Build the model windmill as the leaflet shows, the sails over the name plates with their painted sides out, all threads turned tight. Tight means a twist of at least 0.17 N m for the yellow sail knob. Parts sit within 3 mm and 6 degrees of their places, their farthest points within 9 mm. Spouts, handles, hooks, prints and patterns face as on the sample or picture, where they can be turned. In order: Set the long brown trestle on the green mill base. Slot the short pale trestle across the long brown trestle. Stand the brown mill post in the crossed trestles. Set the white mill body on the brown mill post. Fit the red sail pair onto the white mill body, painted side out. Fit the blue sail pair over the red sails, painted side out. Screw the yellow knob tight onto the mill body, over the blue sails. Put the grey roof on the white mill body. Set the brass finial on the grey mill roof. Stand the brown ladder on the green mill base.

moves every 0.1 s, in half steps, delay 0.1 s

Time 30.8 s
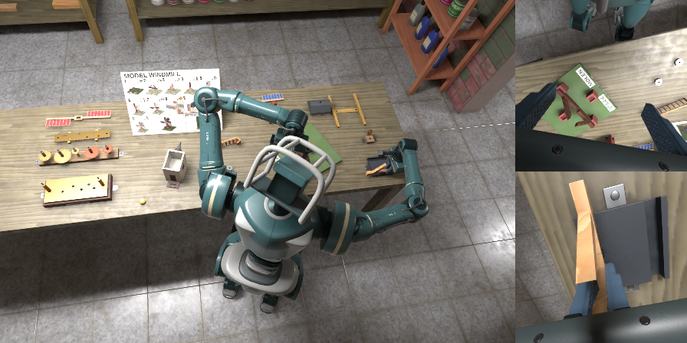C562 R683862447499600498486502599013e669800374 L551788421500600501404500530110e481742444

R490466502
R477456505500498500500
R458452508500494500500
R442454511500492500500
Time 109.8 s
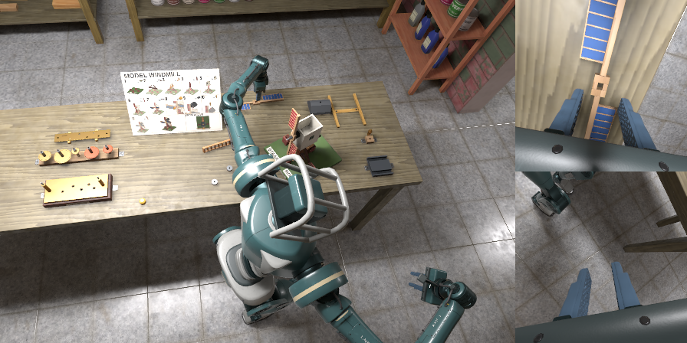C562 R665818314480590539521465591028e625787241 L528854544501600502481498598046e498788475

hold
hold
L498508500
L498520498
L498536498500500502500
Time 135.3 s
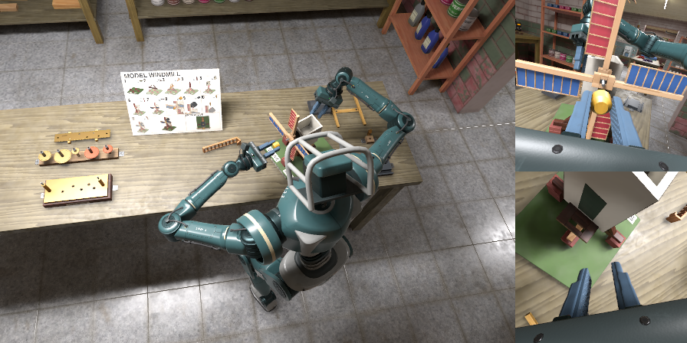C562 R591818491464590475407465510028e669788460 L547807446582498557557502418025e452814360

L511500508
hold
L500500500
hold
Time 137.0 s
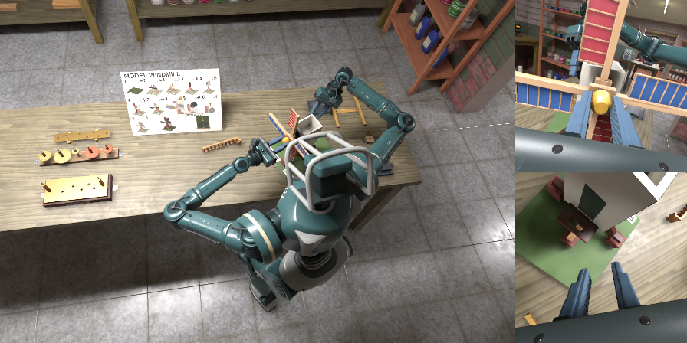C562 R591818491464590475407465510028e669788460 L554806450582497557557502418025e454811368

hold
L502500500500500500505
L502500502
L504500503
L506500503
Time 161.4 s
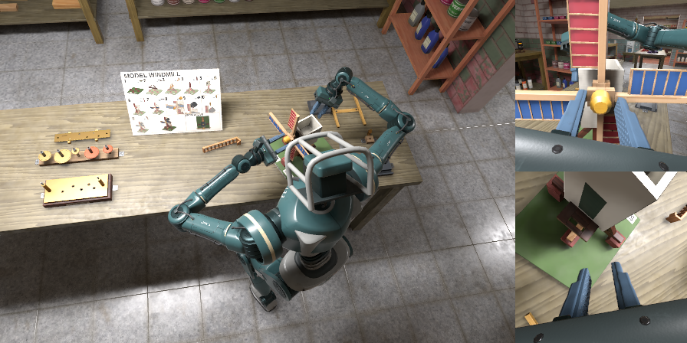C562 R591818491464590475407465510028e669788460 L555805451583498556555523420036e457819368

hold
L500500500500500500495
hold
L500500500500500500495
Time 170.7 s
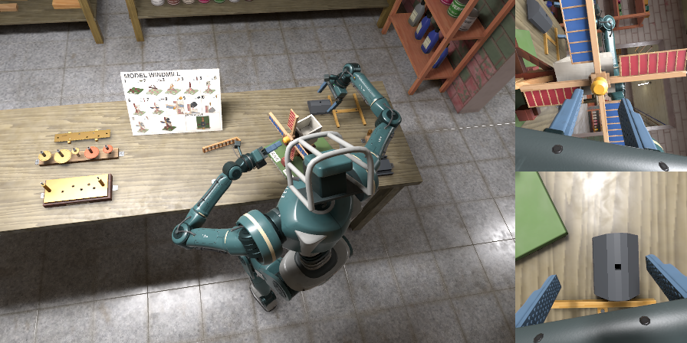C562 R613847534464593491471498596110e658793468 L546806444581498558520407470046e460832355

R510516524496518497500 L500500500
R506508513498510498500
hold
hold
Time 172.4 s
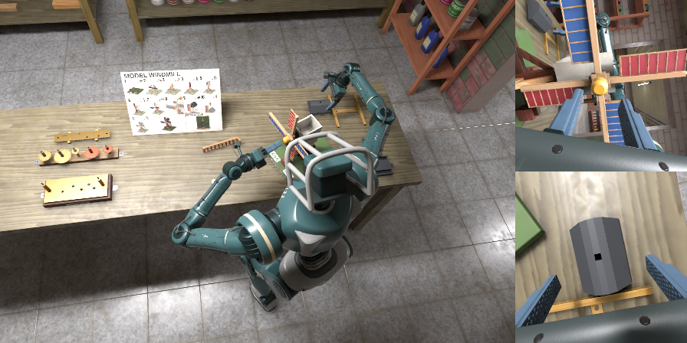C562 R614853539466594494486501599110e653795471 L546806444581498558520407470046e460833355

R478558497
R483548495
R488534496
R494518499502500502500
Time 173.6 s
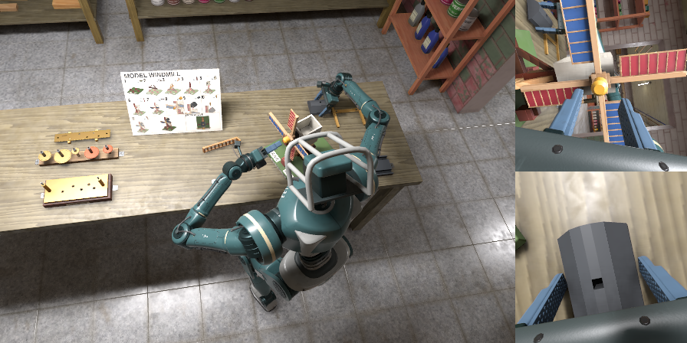C562 R610866538465594494486501599086e651800471 L546806444581498558520407470046e460833355

R500500500500500500490
R500500500500500500490
R500500500500500500490
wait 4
R500492500
R500480500
R499456496
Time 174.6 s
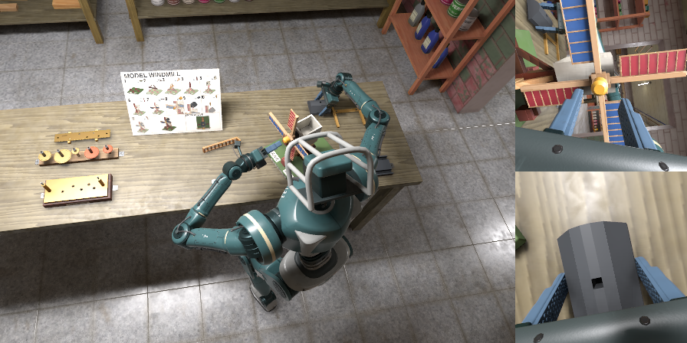C562 R610866538465594494485501599085e651799471 L546806444581498558520407470046e460833355

R495436491500498500500
R493420483
R490412474500496500500
R487406466500494500500
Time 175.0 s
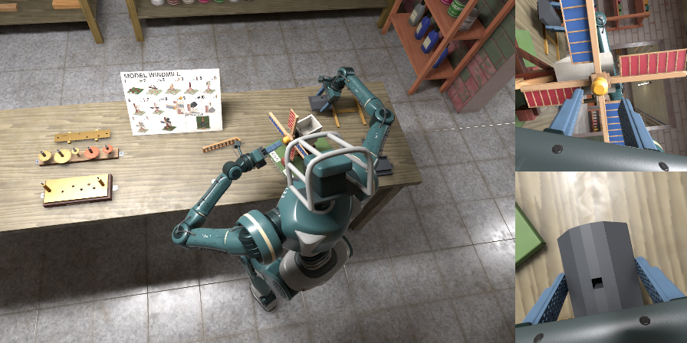C562 R609851536465594494485501599085e656793469 L546806444581498558520407470046e460833355

R484402459500492500500
R481402454498492500500
R479406450498492500500
R476408444500492498500
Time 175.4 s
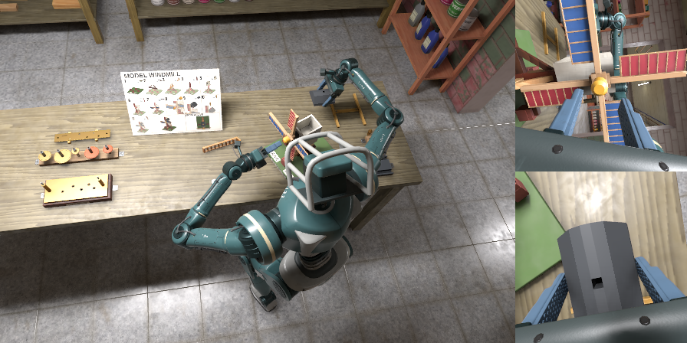C562 R605831527466594492479501598085e661788466 L546806444581498558520407470046e460833355

R475412439500490500500
R474416435500488500500e509476491
R472420431500488500500
R469424426500488500500
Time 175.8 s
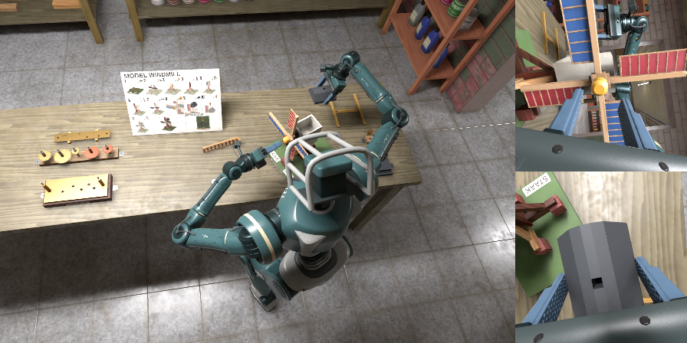C562 R599812514467594491472500596085e663784464 L546806444581498558520407470046e460833355

R467426424498488500500
R466428422498488500500
R466430420500486500500
R468438420500486498500
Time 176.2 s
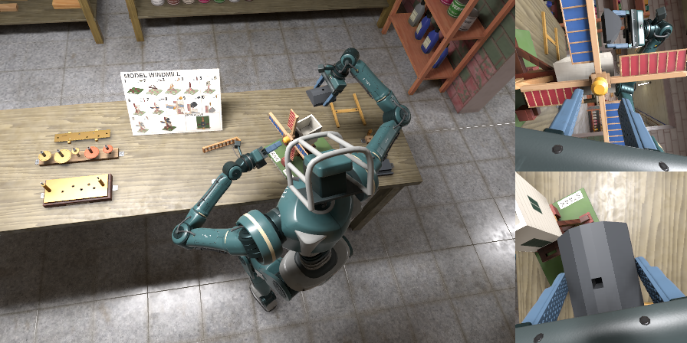C562 R593798500469594488465500594085e662781465 L546806444581498558519407470046e460833355

R466448420500486498500
R464462418500488500500
R466476418500486500500
R468490418498486500500
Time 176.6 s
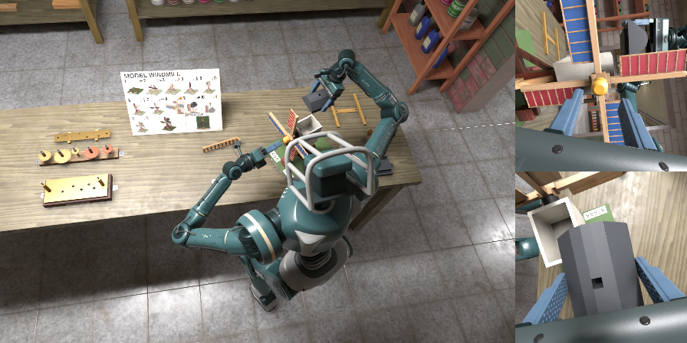C562 R586787483471595486456499590085e659778467 L546806444581498558519407470046e460833355

R468506422498488500500e493490503
R475522439500490500500
R483532455500492500500
R490534474
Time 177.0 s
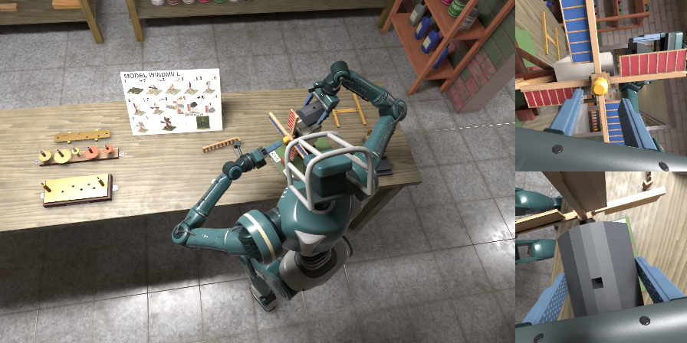C562 R578789466473595484447499585085e657776468 L546806444581498558520407470046e461832355

R496526489498498502500
R499514496
hold
hold
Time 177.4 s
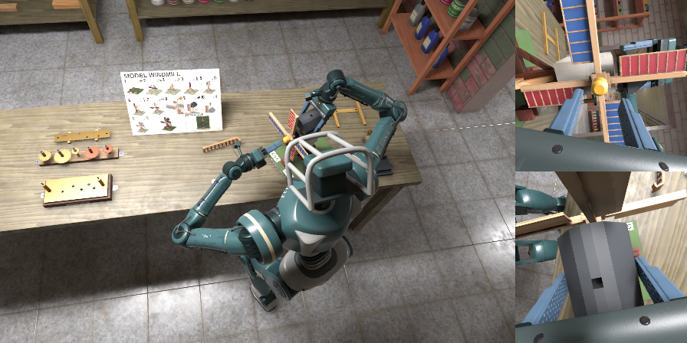C562 R577793463473595483446500584085e658777467 L546806444581498558520407470046e461832355

hold
R500504502
R500508502
R498514502
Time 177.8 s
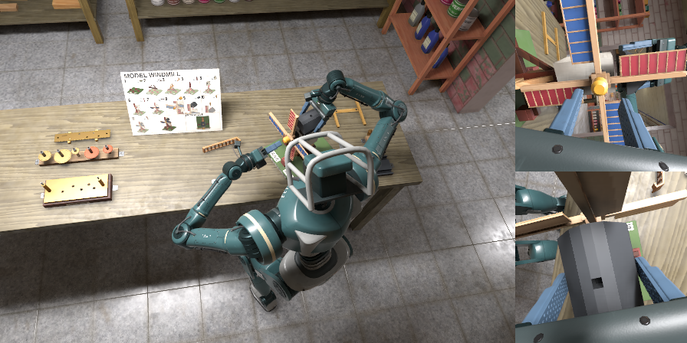C562 R577794463473595483446500584085e658778467 L546806444581498558520407470046e460832355

R498518502
R500522502
R502520502
R502514500
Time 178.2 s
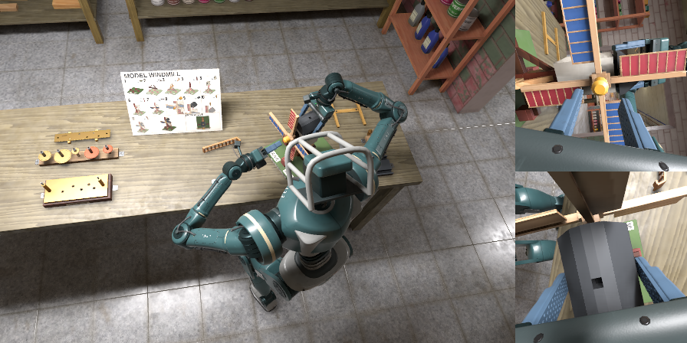C562 R577799464473595483446500584085e659779467 L546806444581498558520407470046e460832355

R500508500
R500504500
hold
hold
R500504500502500498517
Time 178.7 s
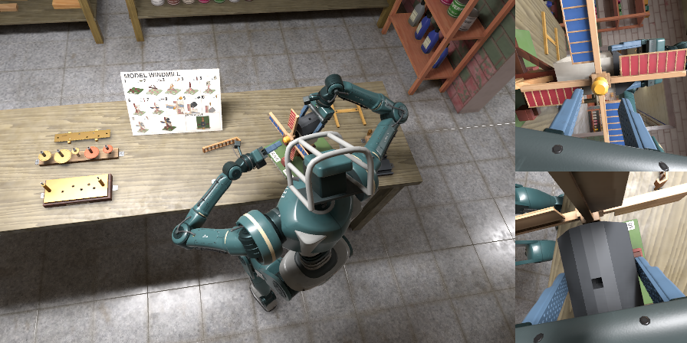C562 R577799464473595482446500584085e659780467 L546806444581498558520407470046e461832355

hold
hold
hold
hold
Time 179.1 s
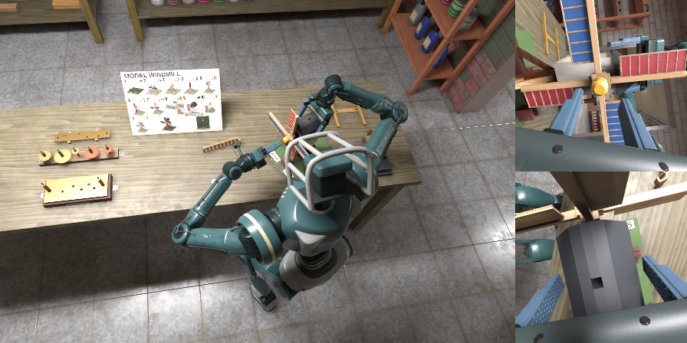C562 R577800464473595483446500584102e659780467 L546806444581498558520407470046e461832355

hold
R500494502
R502488502
R507476505
R511460508
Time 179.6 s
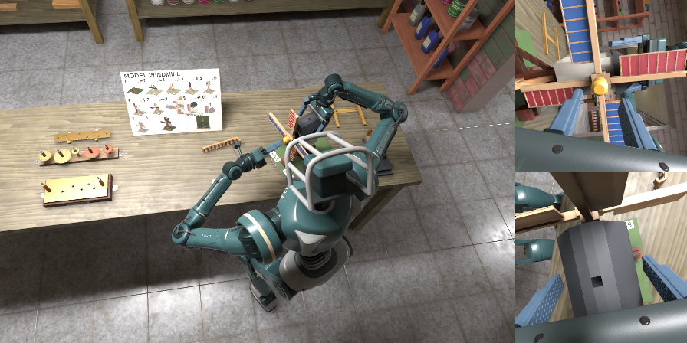C562 R577799464473595483446500584102e659779467 L546806444581498558520407470046e461832355

R515448510
R517440511
R515448510
R509464507
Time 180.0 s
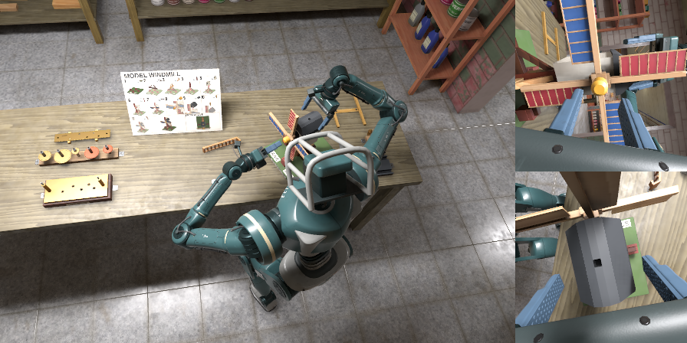C562 R581787466473595483446500584102e657776468 L546806444581498558520407470046e461832355

R506480503
hold
hold
hold
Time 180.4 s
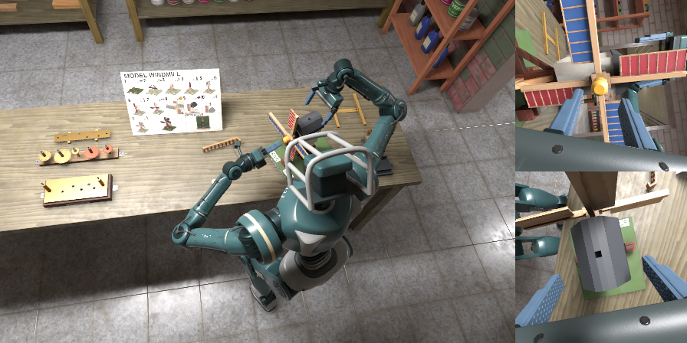C562 R582783467473595483446500584102e657775468 L546806444581498558520407470046e461832355

hold
R511498506502506500460
R525498510502512502460
R548498516503520507460
R568502521503528509460
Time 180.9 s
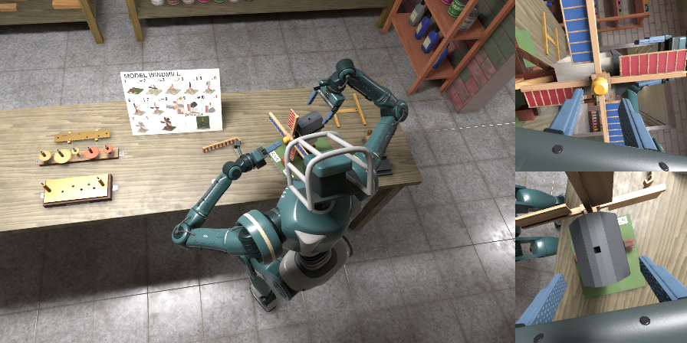C562 R585783468471595486451498587086e662777465 L545806444581498558520407470046e461832355

R579514524503534507500
R581530525501536506500
R581544523499538506500
R581556523499538506500
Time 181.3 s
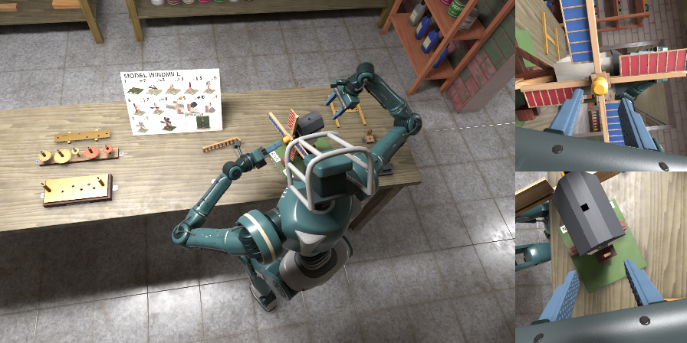C562 R602787473463593496474495597050e678784450 L545806444581498558520407470046e461832355

R579564523497536506500e561538408 Le500500500
R577570524497536504500
R575572528497536504500
R574574530497538504500
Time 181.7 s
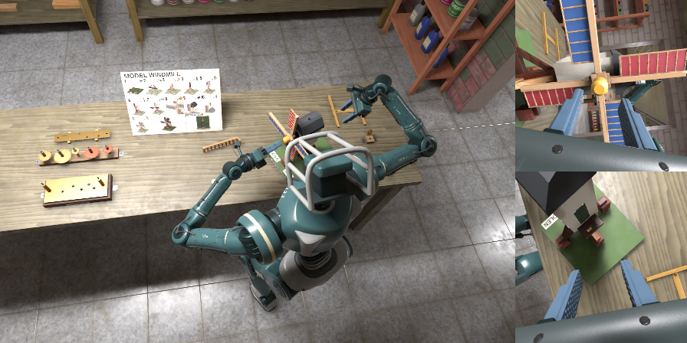C562 R619801477460591504502496600050e689791430 L546806444581498558520407470046e461832355

R574574534497538504500
R573572538497536504500
R573572540499536504500e511514445
R575570540500538502500e507514455
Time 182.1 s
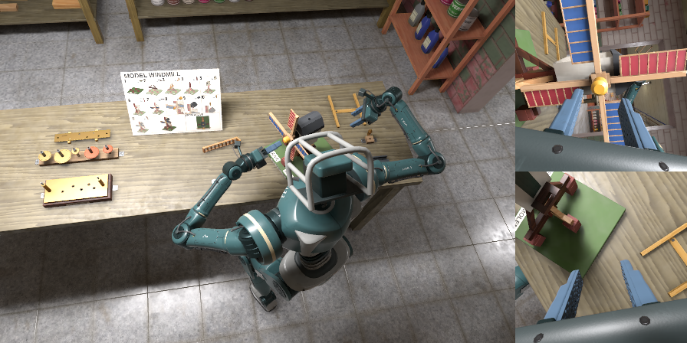C562 R635817484459590513529499596050e693794415 L545806444581498558520407470046e461832355

R575566540500538502500e506508460
R577566538500538502500e503508470
R580566535500538502500
R581566529500538500500
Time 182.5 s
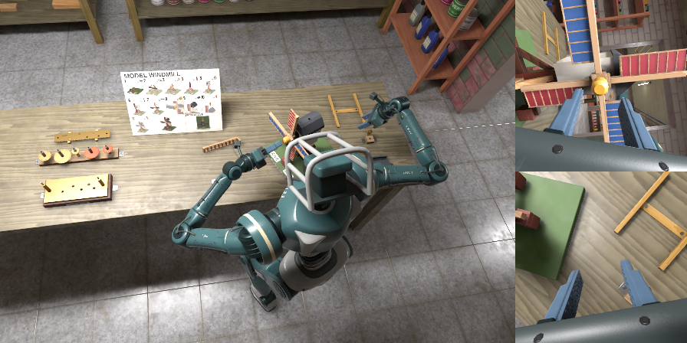C562 R651832492463590524555500584050e694796408 L546806444581498558520407470046e460832355

R584566521498538498500
R581560513498536498500e501504480
R566546506498528498500e500506486
R546532503498518498500e500506490
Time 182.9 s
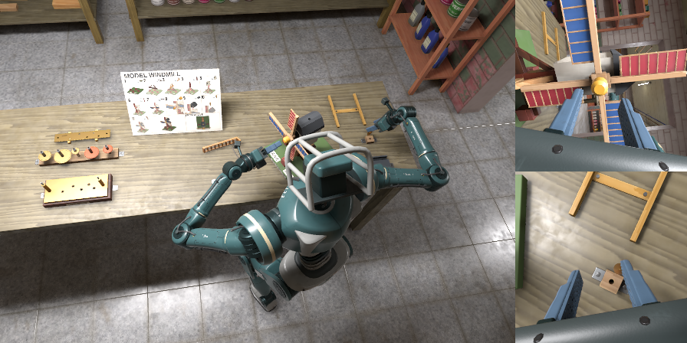C562 R669846496471590531575501566050e694797404 L546806444581498558519407470046e460833355

R522514501500510498500
hold
R498500498500500500500
R498500500
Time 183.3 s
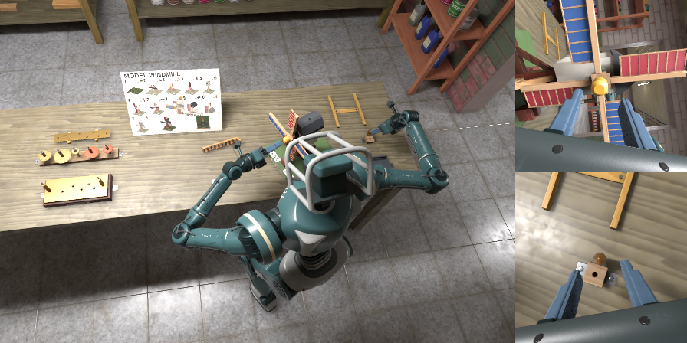C562 R673848496474591533579500561050e694797403 L546806444581498558520407470046e460832355

hold
hold
R498508502
R493518507
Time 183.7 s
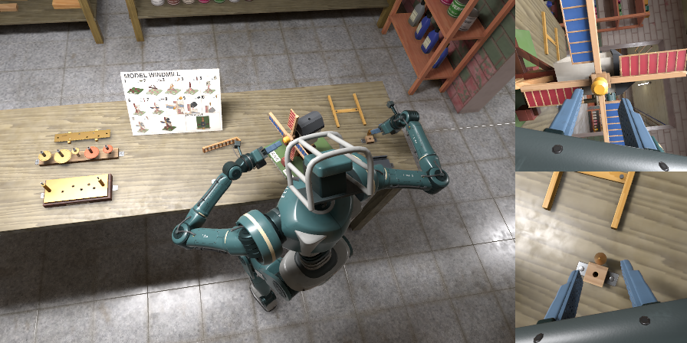C562 R673849496474591533579500562050e694797403 L546806444581498558520407470046e461832355

R490532513
R487542516
R485544516498500500500
R488538514e497510522
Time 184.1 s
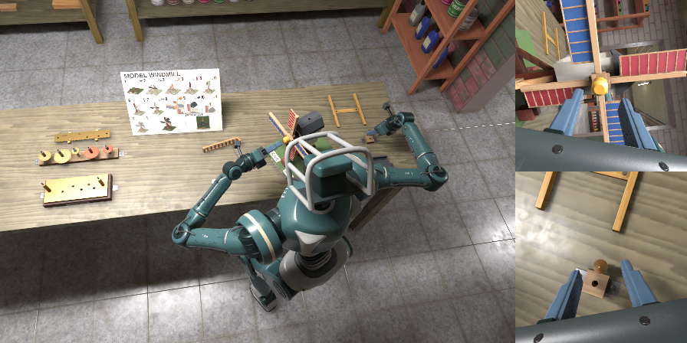C562 R670857499474591532579501562050e694797408 L546806444581498558520407470046e460832355

R493526509e498508514
R497514506
hold
hold
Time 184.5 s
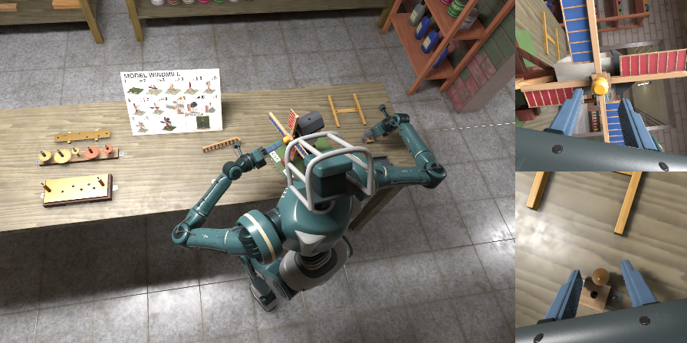C562 R669861500474591532579501562050e694798410 L546806444581498558520407470046e460833355

R500500500500500500460
R500500500500500500460
R500500500500500500460
R500500500500500500464
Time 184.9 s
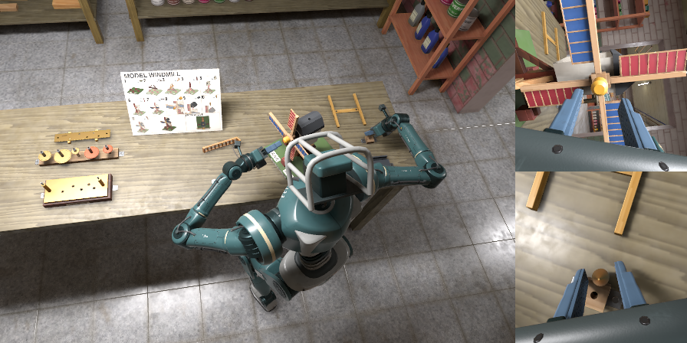C562 R669861500474591532579501562031e694798410 L546806444581498558520407470046e460832355

hold
hold
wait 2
R498492500
R498480500500498500500
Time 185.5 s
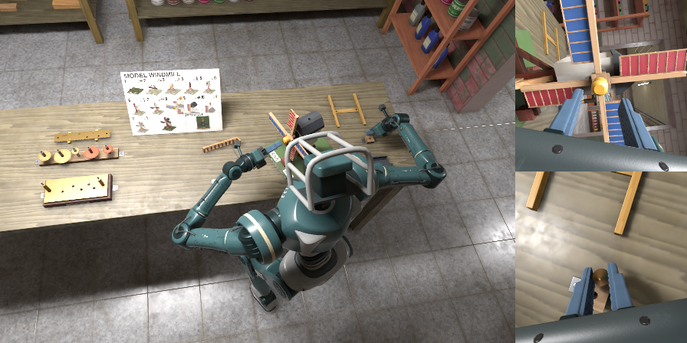C562 R669861500474591532579501562018e694798410 L546806444581498558520407470046e460833355

R492460497502496500500
R485444494502492500500
R471432491502484500500e501498496
R459428488502478500500
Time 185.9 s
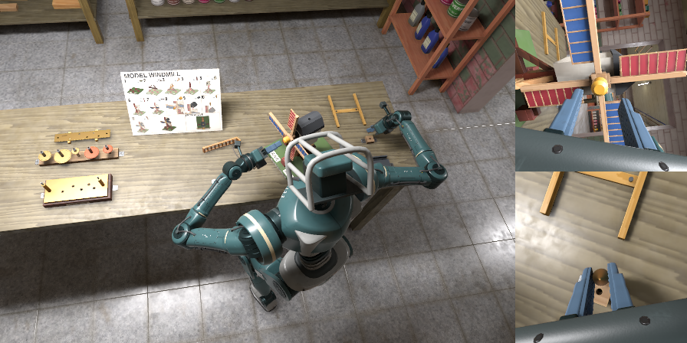C562 R668853500473591532577500564018e694797408 L546806444581498558520407470046e460833355

R444424483502472500500
R435422478502466500500
R427422476500464500500e498496524
R425424476498462500500e494498541
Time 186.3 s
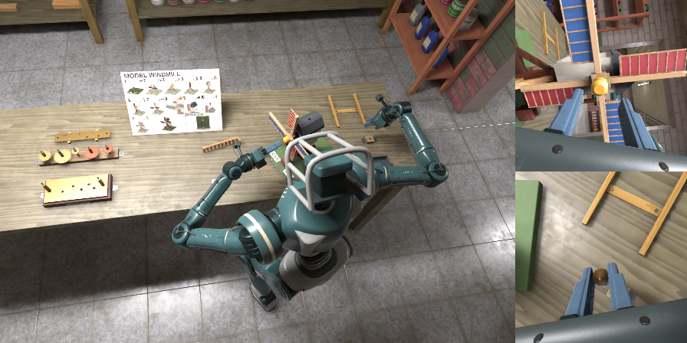C562 R656837497467590528562499578018e694795409 L546806444581498558520407470046e460832355

R422424478496462497500e492492551
R422424478496462497500e489486559
R421428477496464497500e484486566
R420428479496466497500e478484574
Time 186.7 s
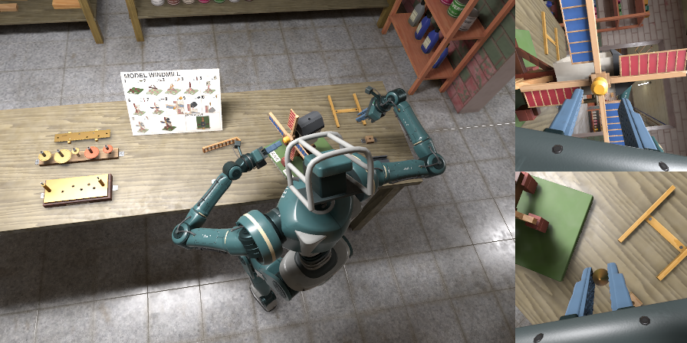C562 R638819491462591514535500594018e692793423 L546806444581498558520407470046e461832355

R419428477496466499500
R419428477498466502500
R419428477500466502500
R419430475502466502500
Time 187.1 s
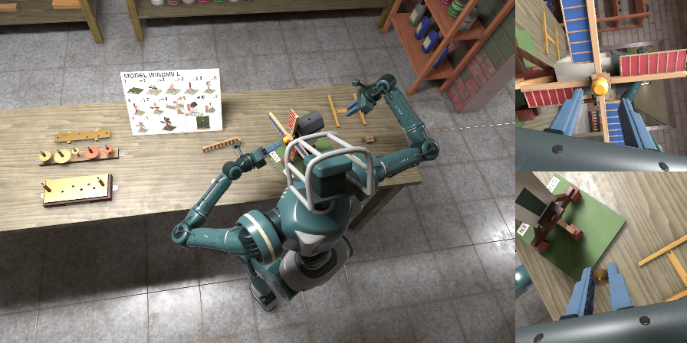C562 R620803487460592503511502599018e685789439 L546806444581498558519407470046e460833355

R417430473503464505500
R419430473505466507500
R420432469505466507500
R418434465507464505500e440458558
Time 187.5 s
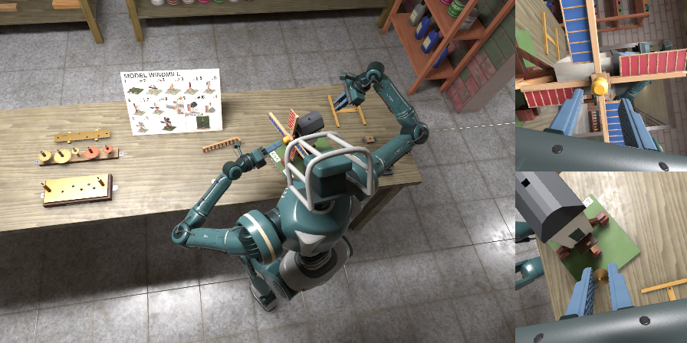C562 R603788482457590495485498599018e675783454 L546806444581498558520407470046e460833355

R419438461508464503500
R420442455506466501500
R427458448500468498500
R436474445499470494500
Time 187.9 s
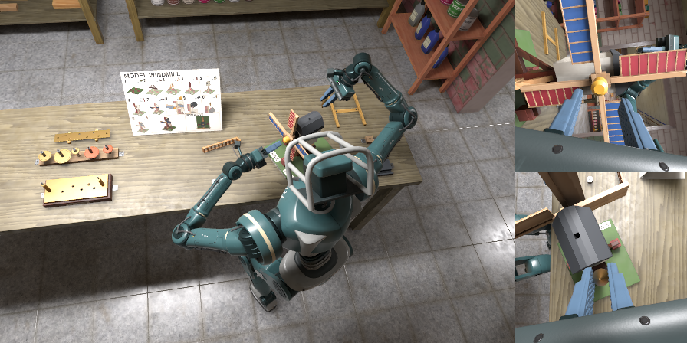C562 R588776474458590489462494592018e664776462 L546806444581498558520407470046e461832355

R453498452495478491500
R468516461495486491500
R484524475495492495500
R496520487496496497500
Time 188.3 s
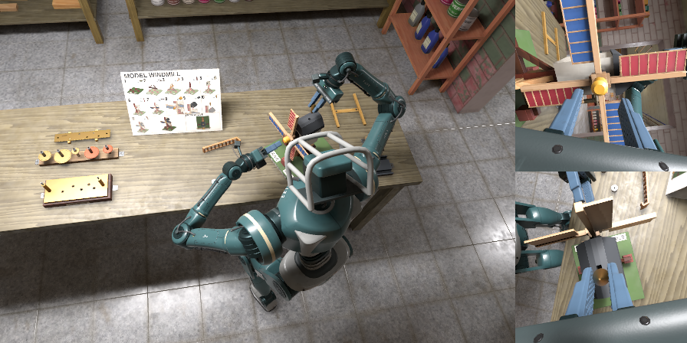C562 R576775464466592480447499585018e653771469 L545806444581498558519407470046e460832355

R501512496
R500504500
hold
hold
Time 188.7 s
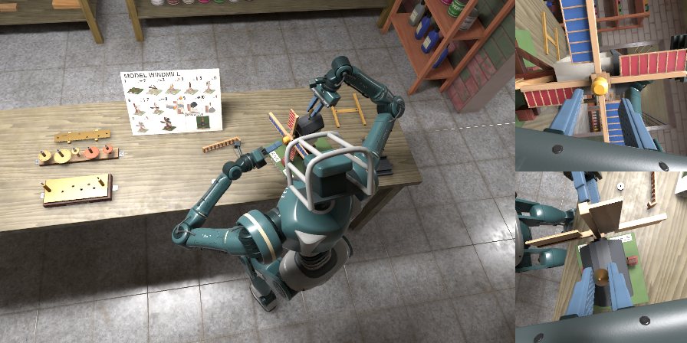C562 R576777463467592478446501584018e653772469 L546806444581498558520407470046e460832355

R500504500
R500508500
R500514500
R502518500
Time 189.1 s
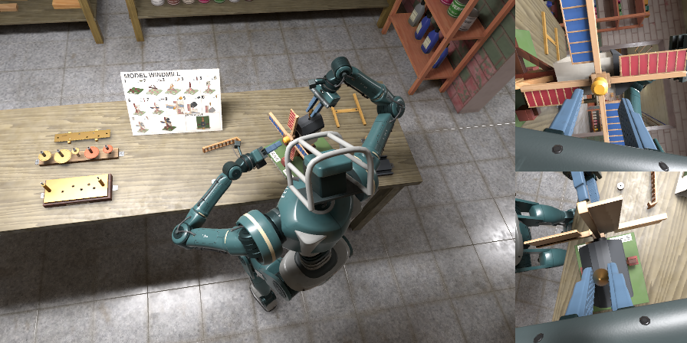C562 R576779463467592478446501584018e653772469 L546806444581498558520407470046e460832355

R502520500
R502518500
R500516500
R500512500
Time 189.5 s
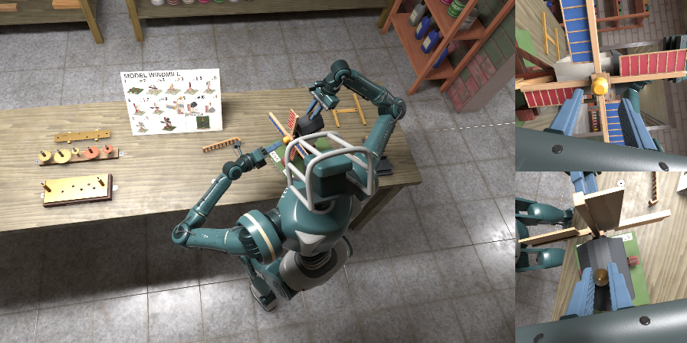C562 R576783463467592478446500584018e655774468 L546806444581498558520407470046e460832355

hold
hold
hold
R500504500e505496497
R500506500
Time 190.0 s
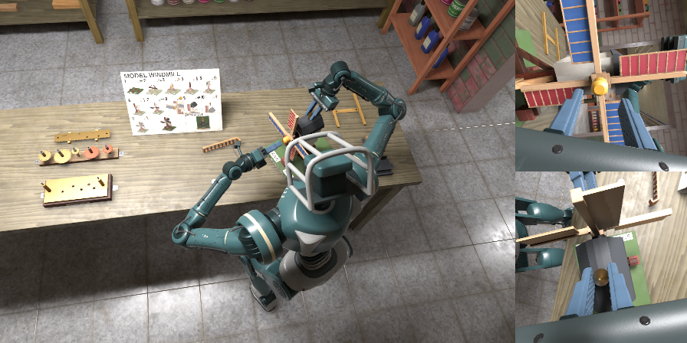C562 R576783463467592478446501584018e656775468 L546806444581498558520407470046e460832355

R500508500
R498510500
R498508500
R498510500
hold
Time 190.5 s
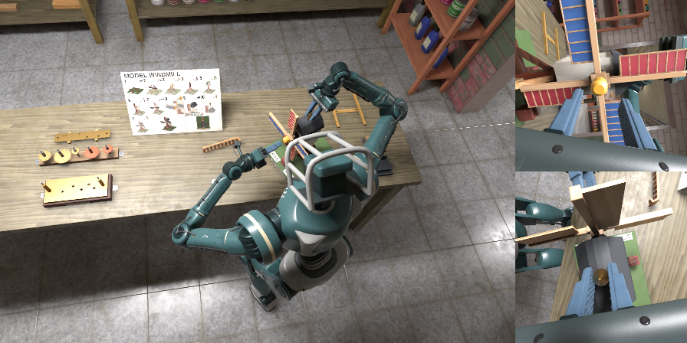C562 R576784463467592479446500584018e656774468 L546806444581498558520407470046e461832355

R500512500
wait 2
R500506500500500500500
R500502500500500500520
hold
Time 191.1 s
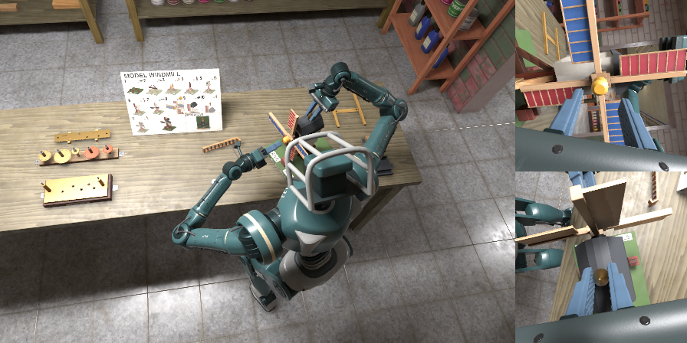C562 R576784463466592479446499584019e657775467 L546806444581498558520407470046e461832355

hold
hold
R500498500
hold
R500496500
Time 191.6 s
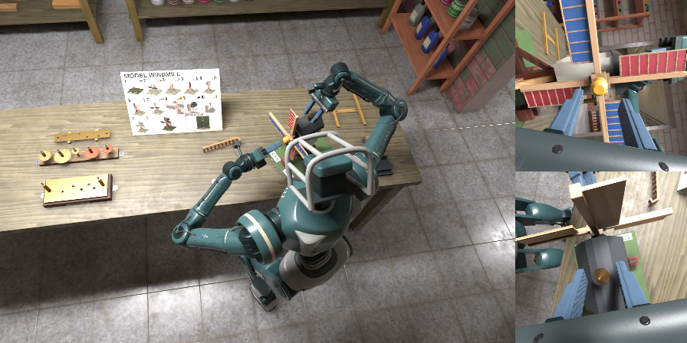C562 R576785463467592479446500584038e657775467 L546806444581498558520407470046e461832355

R504490503
R507478505
R513460510
R518446513
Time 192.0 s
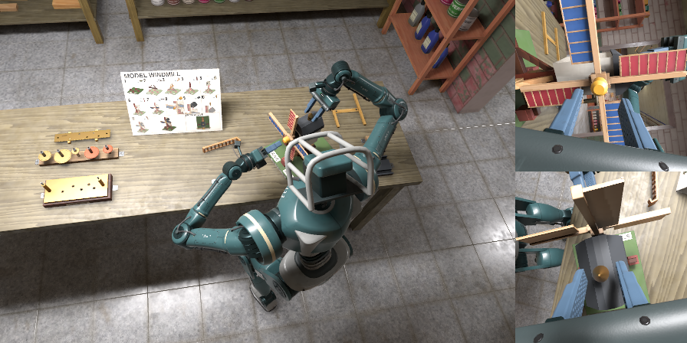C562 R577782464466592479446500584038e656774468 L546806444581498558520407470046e461832355

R518450513
R513466508
R506482503
hold
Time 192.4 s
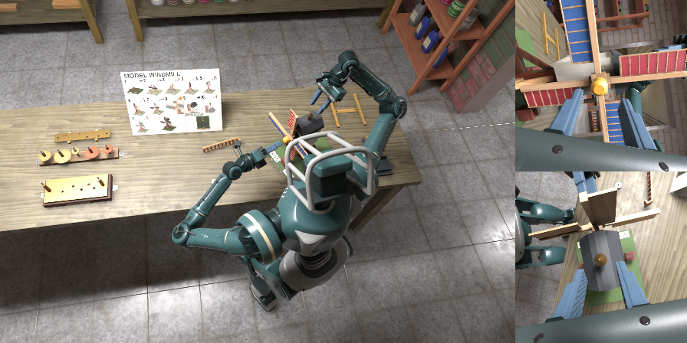C562 R580772466466592479446500584038e654771468 L546806444581498558520407470046e461832355

hold
hold
hold
L495492503499498504494
L489482508499494508500
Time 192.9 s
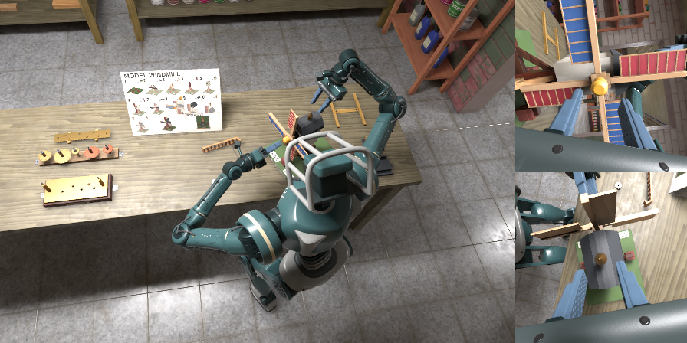C562 R580772466466592479446500584038e654771468 L545806444581499558520407470045e461832355

L475468516502486514500
L466456525503478521500
L456452534507474521500
L451456541511472518500
